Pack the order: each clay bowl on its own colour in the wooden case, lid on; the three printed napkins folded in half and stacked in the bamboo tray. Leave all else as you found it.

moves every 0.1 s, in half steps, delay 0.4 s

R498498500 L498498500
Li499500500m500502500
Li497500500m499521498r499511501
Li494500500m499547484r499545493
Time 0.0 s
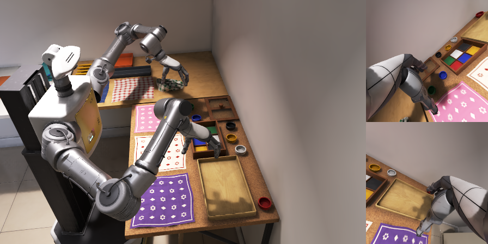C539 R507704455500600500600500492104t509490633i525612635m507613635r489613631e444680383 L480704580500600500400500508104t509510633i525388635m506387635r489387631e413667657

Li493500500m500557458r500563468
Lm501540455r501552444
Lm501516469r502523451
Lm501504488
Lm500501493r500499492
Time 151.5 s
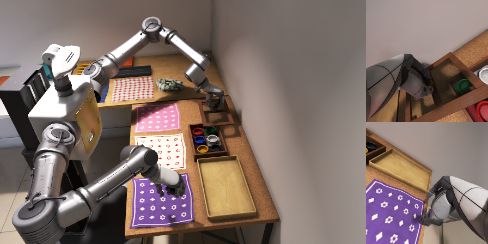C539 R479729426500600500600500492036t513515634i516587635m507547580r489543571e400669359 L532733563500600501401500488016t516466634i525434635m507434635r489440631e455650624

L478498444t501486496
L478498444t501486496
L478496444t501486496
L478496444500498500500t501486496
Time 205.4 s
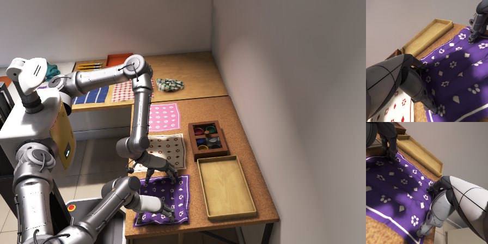C539 R462756419505600500599495508104t508488632i525612635m507612635r488614632e404679339 L465757464502600501400502492104t509510633i525387635m507386635r489387632e445657533

R504488503t502509499i500491499m500490500r500490500 L498490502t501491500i500510500m500509499r500510500
R506490503500500502500t502509500i500491500m500490500r500489500 L498490502t502490500i500510500m500510500r500510500
R508494503t502510500i500490500m500490500r500489500 L500492502t502490500i500510500m500510500r500510500
R510496503500500502500t502510500i500489500m500489500r500489500 L502492502t502489500i500510500m500511500r500511500
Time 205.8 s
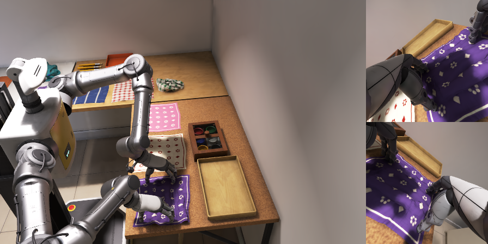C539 R463755419506600500599494508094t510497634i525606636m506608635r489609632e404678339 L465756464501600500400501492095t510505633i525394635m506392636r489391632e445656533

R510498503500500502500t502510500i500489500m500489500r500490500 L504494503t502489500i500511500m500511500r500511500
R512498502500500502500t500503500i500495500m500495500r500494500 L506496503t501496500i500505500m500510500r500510500
R512498502500502502500t500502500i500495500m500495500r500495500 L508496501500500502500t500497500i500504500m500505500r500505500
R510498503500502502500t500498500i501500500m500499500r500496500 L508496501t500497500i500502500m500503500r500503500
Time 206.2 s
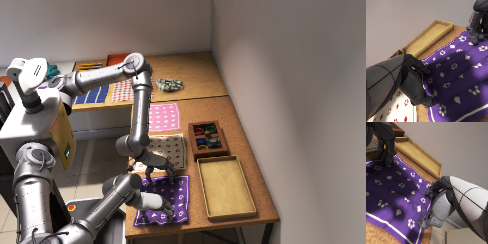C539 R464753419505600500600495508069t512509634i525594635m506595635r489595632e405678339 L465754464501600500400501492070t512493634i525407635m506405635r489404632e444655534

R510500503500500502500t500508499i500495499m500497499 L506498503
R510500503t500501500i500499500m500499500 L504500503t500493500i500504500m500503500
R510498503500500502500t500501500 L504502503t501481497i499512498m500506499
R510500503t500510499i499494500m500496500 L504504503498500502500t500500501i501500500m500499500
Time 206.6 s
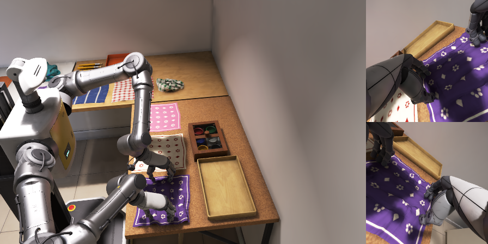C539 R467753419503600500600497508051t513517634i525584635m506585635r489586632e406679340 L466753464500600500400500492051t513484634i525416635m506417635r489417632e444655534

R508504503500500502500t500500501i500499500m500499500 L502506502i500495500
R504506503t500505500i500497500m500498500 L500504502t498509501
R500508500t499495500i500503500m500501500 L498504500m500499500
R498506500 L498504500
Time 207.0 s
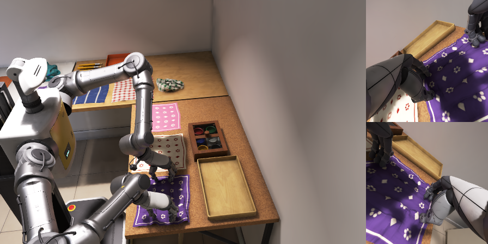C539 R469753419501600500600499508047t514520634i525582635m506583635r489583632e408680340 L468754464500600500400500492036t515475633i524423635m506421635r489418632e445655535

R498502502t499496500 L498502502
R497500504
hold
R498498502
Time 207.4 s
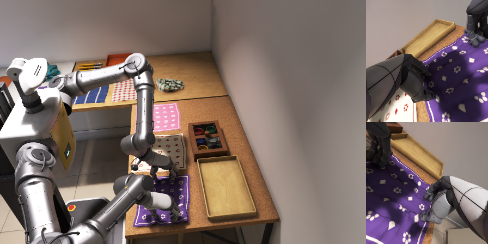C539 R471755419500600500600500508040t514524634i525579635m506581635r489583632e409681341 L468755464499600500400499492045t514480634i524418635m506418635r489418632e445657535

hold
hold
R498500502 L498500502500500498500
R498502502 L498502502501500496500
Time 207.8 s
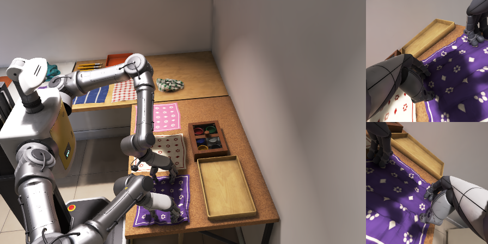C539 R471755420500600500600500508045t514520634i524581635m506582635r489583632e409681341 L468755464499600499400499492045t514480634i524418635m506418635r489418632e445657535

R498504502500500498500 L498504502
R498506502 L498504502
R498506502 L498504502
R498506502 L498506502
hold
Lt500501500
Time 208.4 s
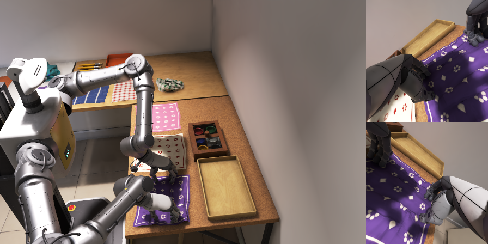C539 R471756420501600500600499508045t514520634i524581635m506582635r489583632e409682341 L468756464501600500400501492045t514480634i524418635m506418635r489418632e445657535

hold
Rt500500501
Rm500500501 L498506502t500501501i501501501
R498504502 Lm500501501
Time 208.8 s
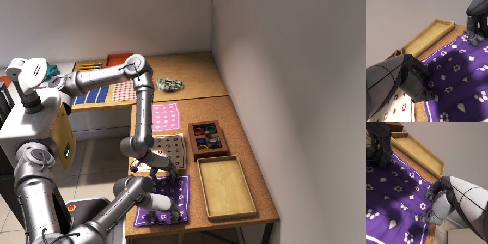C539 R470756420501600500600499508046t514520634i524581635m506582635r489583632e410682341 L468757464501600500400501492045t514480634i524418635m506418635r489418632e445657534

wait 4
R500504500500500502500 L498508502500502502500
R500504500499500504500 L498506502m500499500
Li500499500
Rm501501500 L496506499500500502500
R498506502t500501499m501502500 Li500499499
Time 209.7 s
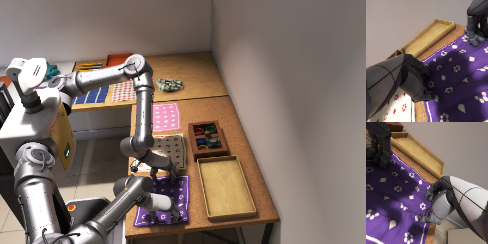C539 R471756420500600500600500508045t513520634i524581635m506581635r489583632e410682341 L469756464501600500400501492045t514480634i525419636m506419636r489418632e445657534

L498506502t500501499
Ri501501501m500502501
L498506502
Rt500501500 Li500500501
Lt500499501
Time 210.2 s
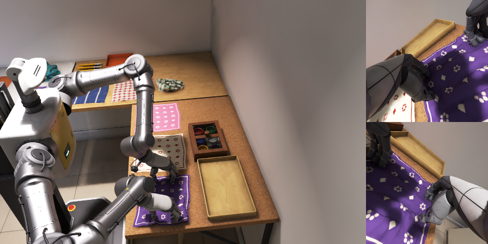C539 R471756420499600500600501508046t513519634i524581635m507581635r489583632e410682341 L469756464500600499400500492046t514480634i525418635m506418635r489418632e445658535

Rt500501500i501498500m500499500r500497500 Li500501501m500501501r500503500
Rt501504500i500495500m500495500r500494500 Lt501495500i500504500m500505500r500506500
Rt501508500m500492500r500491500 Lt501492500i500508500m500508500
R496506501t501509500i500495500m500496500r500494500 Lt502489500i500506500m500510500r500506500
Rt500503500i500495500m500495500r500495500 Lt501495500i500503500m500499500r500506500
Rt500503500i500494500m500495500 Lt501494500i500501500m500495500
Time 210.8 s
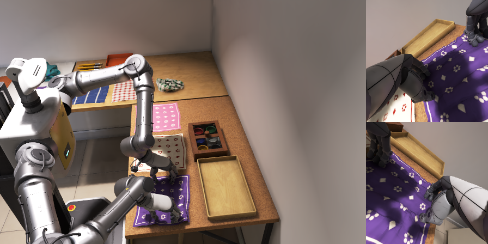C539 R471756420500600500600500508044t514520634i525581635m507581635r489582632e410682341 L469756464501600499400500492046t513481634i525419636m506418635r489418632e445658535

Rt500503500 Lt501491498i500508498m500503499r500504500
Rt500506499i500493499m500499500r500498500 Lt502476493i499516496m500511498
R496506501499500504500t502520494i499484496m500495498r500497500 Lt504464486i498524493m500515496
Rt503530489i499477494m499491497r500497500 Lt503468487i498519495m500511497r500501500
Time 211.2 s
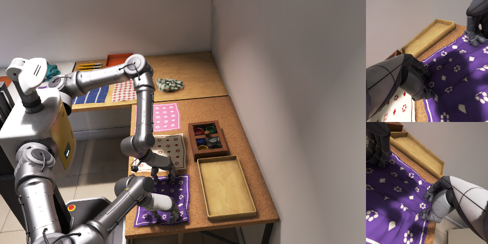C539 R471756420500600500600500508033t515528634i524579636m507575635r489573632e410682341 L469756465501600499400500492036t514475635i525420636m506426635r489426632e445657535

Rt502522492i499481495m499493498r500497500 Lt500487494i499509498m500508498r500503500
Rt499507498i499492498m500496499r500497500 Lt499494498i500506499m500503500r500504500
Rt498498502i500496500m500499501r500496500 Lt498499501i500504500m500501501r500505500
Rt497494503i500498500m500500501r500496500 Lt498503502i500502500m500500501r500504500
